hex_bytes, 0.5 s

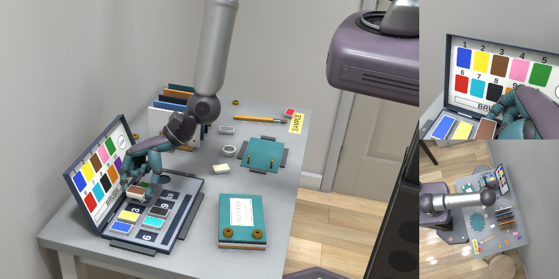R -136 645 782, -15 85 -51, -96 0 28, 24, tips 16 19 124, 15 73 126, 6 44 68, -10 41 61, -21 40 55. Base. Camera 705, 2 54 84, 100 -4 0

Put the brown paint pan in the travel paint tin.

79980B8E680584280BE79800800800800800800800800800800800800800800800800800800
